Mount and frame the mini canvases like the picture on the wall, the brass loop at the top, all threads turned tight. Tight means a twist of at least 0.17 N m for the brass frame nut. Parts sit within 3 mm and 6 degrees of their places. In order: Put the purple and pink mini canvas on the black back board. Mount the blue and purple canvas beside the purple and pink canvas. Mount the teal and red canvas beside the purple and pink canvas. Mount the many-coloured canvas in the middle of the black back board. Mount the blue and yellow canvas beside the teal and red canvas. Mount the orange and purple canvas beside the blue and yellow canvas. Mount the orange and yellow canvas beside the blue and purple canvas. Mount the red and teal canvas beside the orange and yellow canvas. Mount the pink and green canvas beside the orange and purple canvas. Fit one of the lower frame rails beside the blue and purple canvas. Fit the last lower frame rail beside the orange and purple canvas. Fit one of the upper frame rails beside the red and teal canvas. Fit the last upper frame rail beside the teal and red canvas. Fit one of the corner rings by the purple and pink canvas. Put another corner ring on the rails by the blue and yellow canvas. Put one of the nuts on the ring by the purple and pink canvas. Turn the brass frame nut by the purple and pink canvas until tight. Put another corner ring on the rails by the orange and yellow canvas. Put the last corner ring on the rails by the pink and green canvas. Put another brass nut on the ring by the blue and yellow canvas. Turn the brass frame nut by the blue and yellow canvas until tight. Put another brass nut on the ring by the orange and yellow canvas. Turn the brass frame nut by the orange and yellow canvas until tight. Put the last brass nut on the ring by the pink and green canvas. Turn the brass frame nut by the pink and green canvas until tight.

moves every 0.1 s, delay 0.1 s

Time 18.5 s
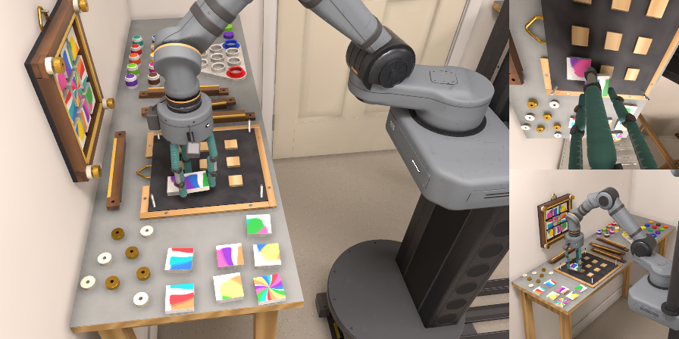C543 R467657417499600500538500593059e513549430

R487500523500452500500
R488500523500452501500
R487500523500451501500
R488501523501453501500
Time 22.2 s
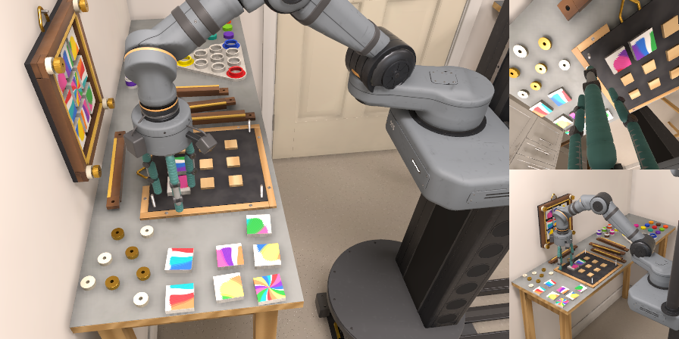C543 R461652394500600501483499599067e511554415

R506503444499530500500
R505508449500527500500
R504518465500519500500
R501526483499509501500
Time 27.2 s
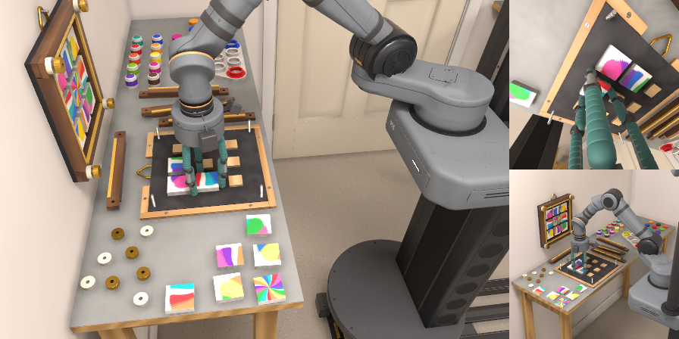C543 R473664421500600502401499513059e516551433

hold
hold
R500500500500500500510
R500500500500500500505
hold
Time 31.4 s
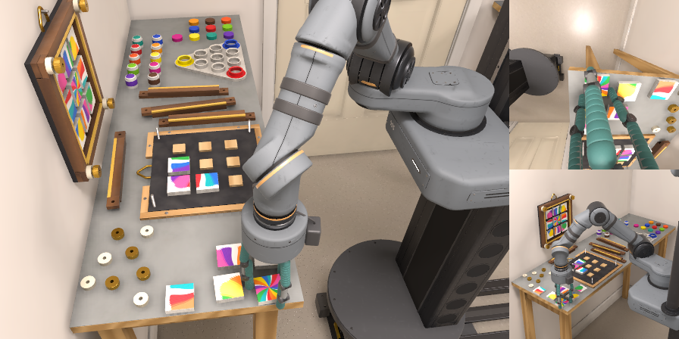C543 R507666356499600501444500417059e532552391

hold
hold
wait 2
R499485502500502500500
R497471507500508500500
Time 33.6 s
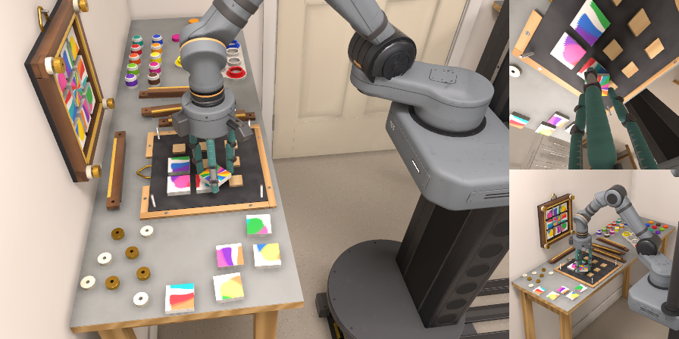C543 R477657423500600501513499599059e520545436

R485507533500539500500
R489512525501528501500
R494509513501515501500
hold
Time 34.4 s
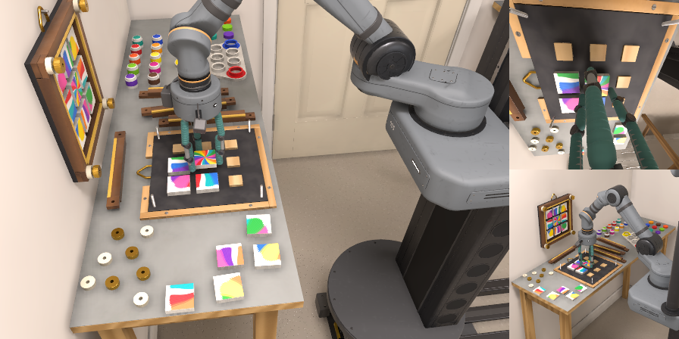C543 R471661436500600501562500579059e516548442

R501503499500501499500
R501504500
R500504500
R500504500
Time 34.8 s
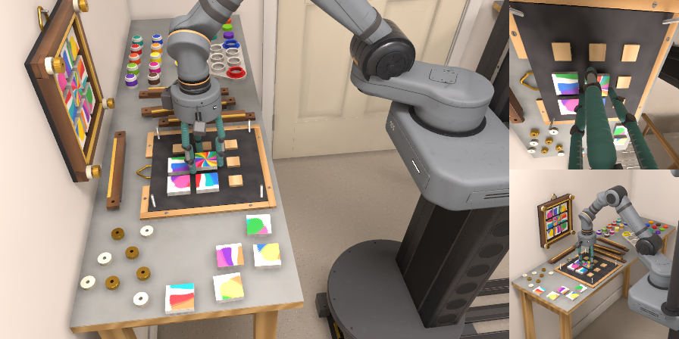C543 R472662436501600501563499578059e515549441

R500504500
R500504500
R500505500
hold
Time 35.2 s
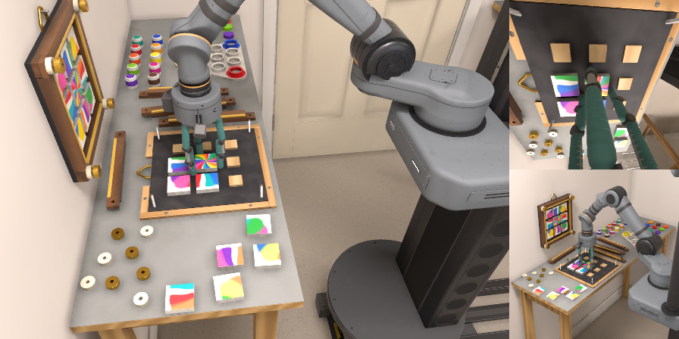C543 R471664436501600501563499578059e514550441

hold
R500500500500500500510
R500500500500500500505
hold
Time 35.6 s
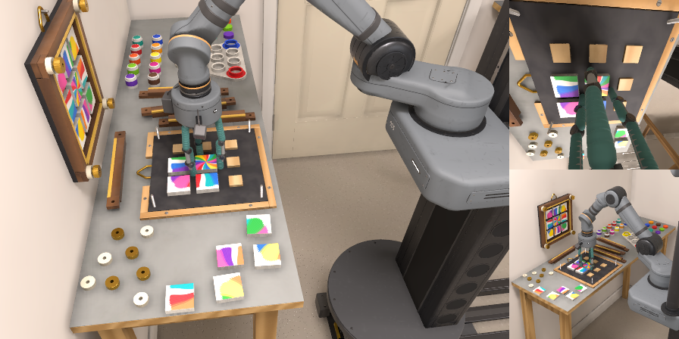C543 R471664436501600501563499578064e514550441

hold
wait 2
R501485498500499500500
R504471493500498500500
R513475476500495500500
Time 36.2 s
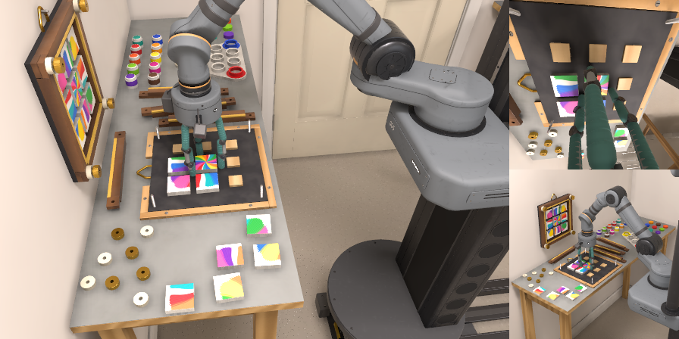C543 R472660435500600501562499579064e518547441

R523488459500491500500
R528496449500488500500e517491476
R529499447500488500500
R530500448500488499500
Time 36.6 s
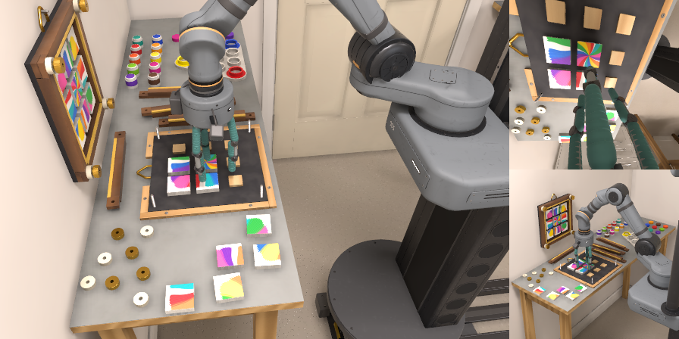C543 R483654415499600501548500588064e525542431

R530500447500488499503
R529500447499488500500
R530500448499488500500
R530500448500488499500
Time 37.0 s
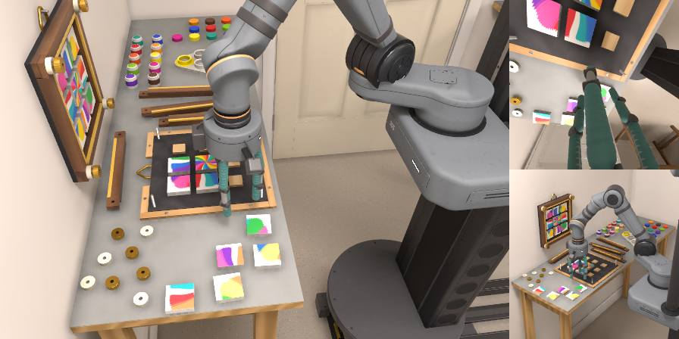C543 R494655394499600501533500594067e531540417

R527502450500489499500
R520512462499492499500
R512520478499495500500
R505515491
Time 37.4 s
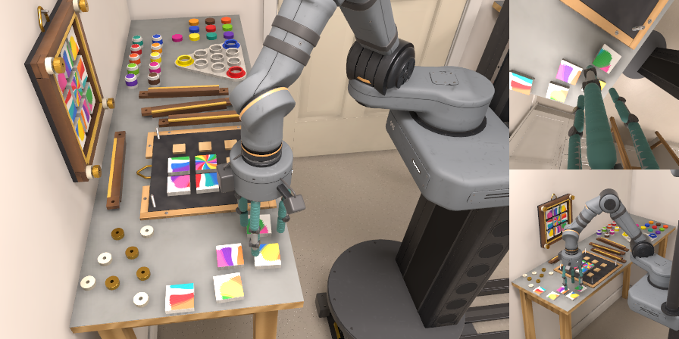C543 R505659375500600501519499598067e533543404

hold
R500500500
R500500501
R500501501
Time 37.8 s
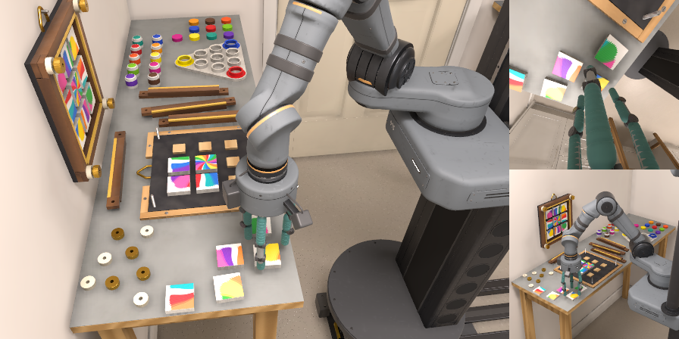C543 R505660374499600501518500598067e533543404

R500505500
R501509501
R501511501
R500511500
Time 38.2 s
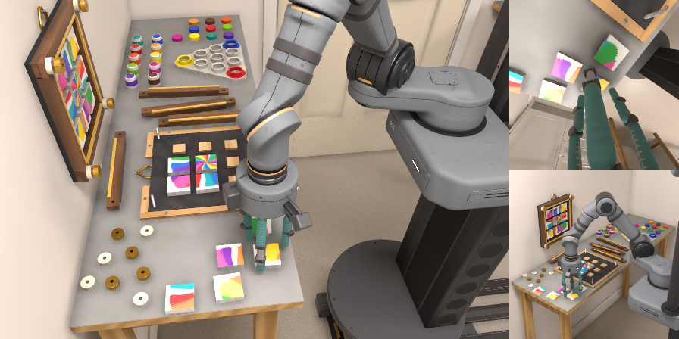C543 R506663374500600500518500598067e531545402

R500508500
R500505500
hold
hold
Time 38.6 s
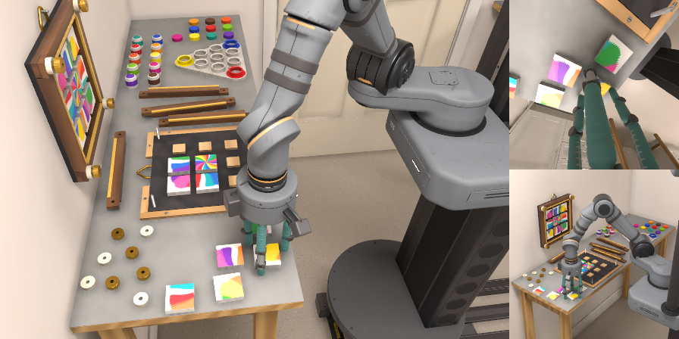C543 R506666374500600500518500598067e530546401

R499500500500499499484
hold
R500501500500500500500
hold
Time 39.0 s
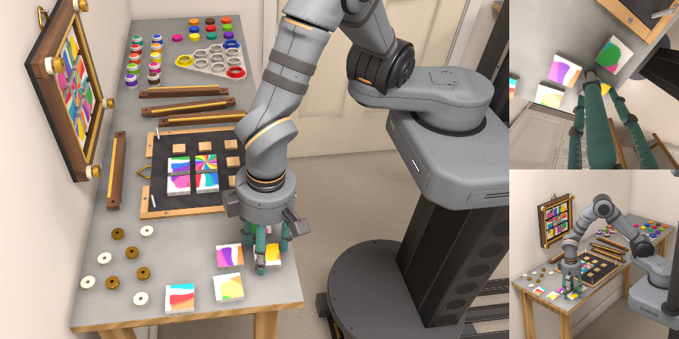C543 R505666374501600500518500598060e530546401

hold
hold
hold
hold
R500486500
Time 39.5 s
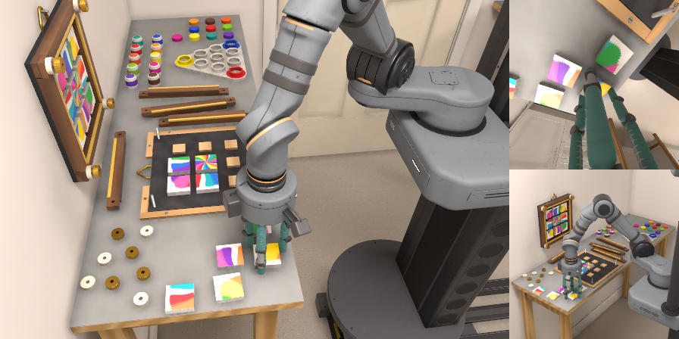C543 R505666374500600500518500598059e530546401

R499471502500498500500
R496465512500488500500
R492469525500476500500
R487482537500465499500
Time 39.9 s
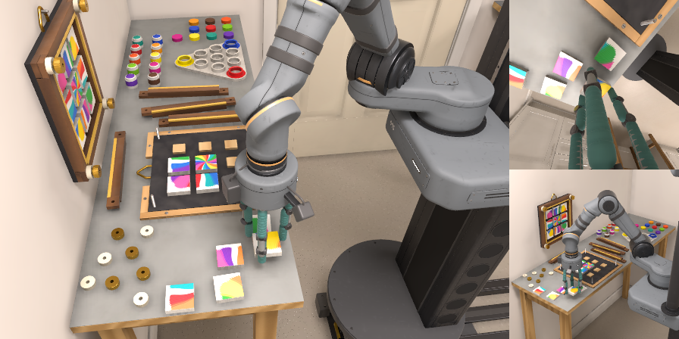C543 R504653379499600500499500600059e535540411

R484494546500457499500
R483500548500454500500
R483500548500453501500
R483500548501453501500
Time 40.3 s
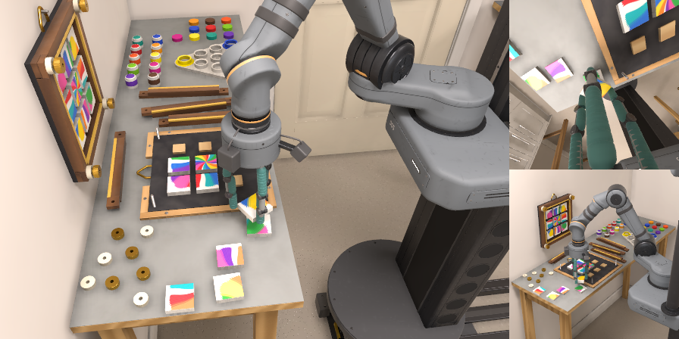C543 R498652397500600499444501583059e533538425

R483501547501454500500
R484506544501457500500
R486512539500462500500
R492519525500475501500
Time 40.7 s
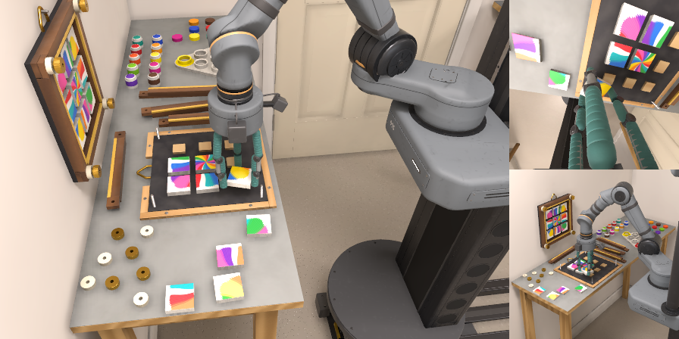C543 R491654417500600500405500530059e530540436

R496523511501489501500
R499515502501496501500
R500505500
R501500500500500500500
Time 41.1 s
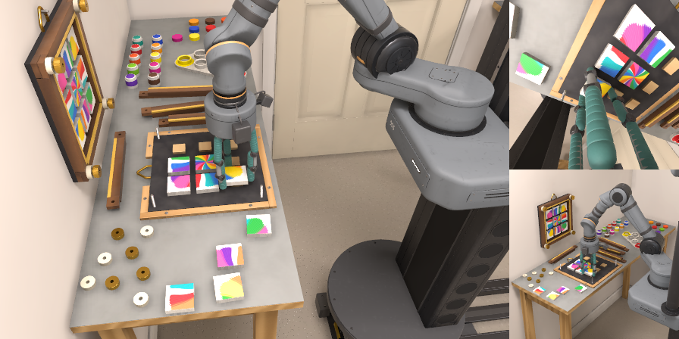C543 R489661422500600501401500514059e526543436

hold
R499500499
R499501500
R499503501
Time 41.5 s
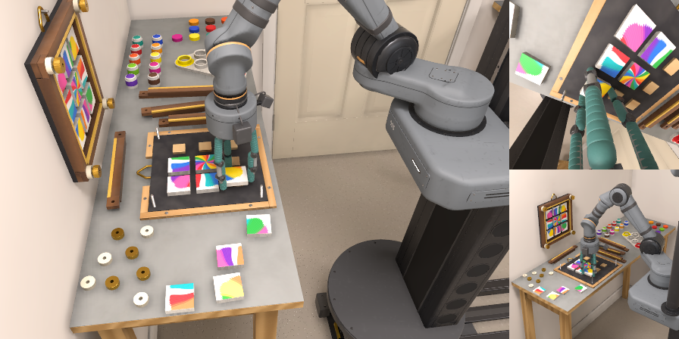C543 R489661422500600501401500514059e526543436

R500504500
R500504500
R500504500
R500504500
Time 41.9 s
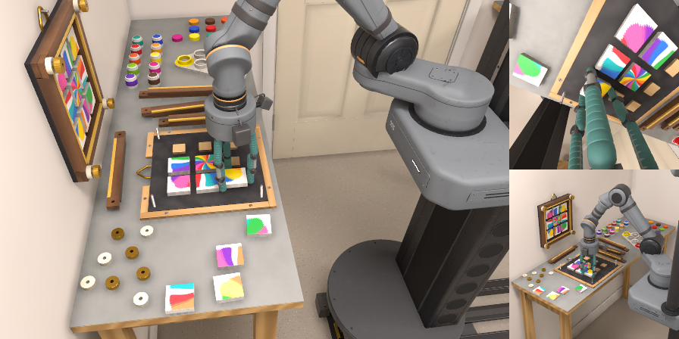C543 R489663422500600501401500514059e525544436

R500504500
R500503500
R500502500
hold
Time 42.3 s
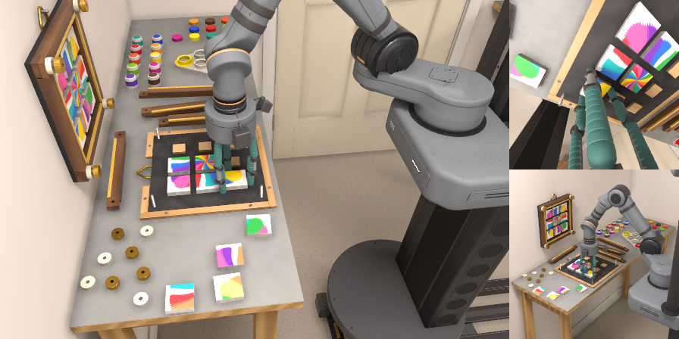C543 R489664422500600500401500514059e524545435

hold
R500500500500500500510
R500500500500500500505
hold
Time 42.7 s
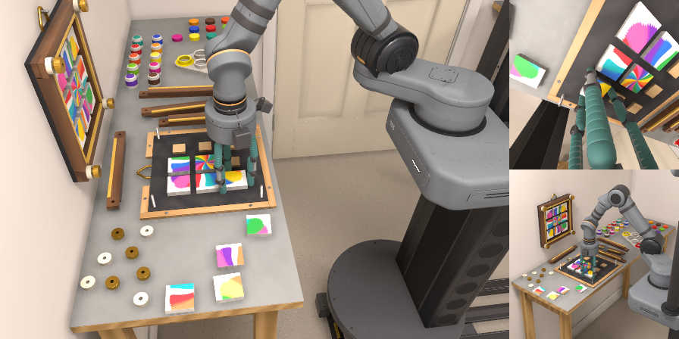C543 R489664422500600501401500514061e524545435

hold
hold
hold
R500486499
R500474494500501500500
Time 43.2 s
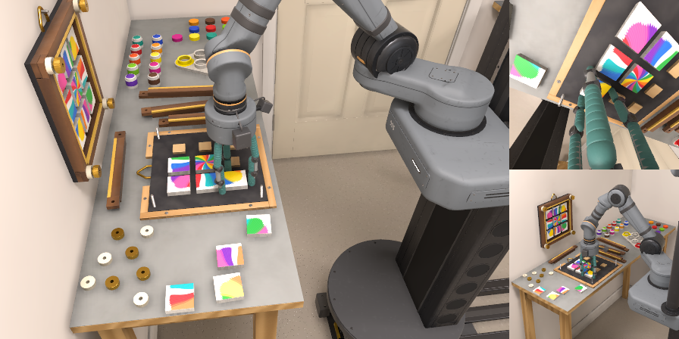C543 R489662422500600500401500514064e526544436

R501476478500506500500
R501486461501512500500
R501494449501515499500
R501499446500515499503
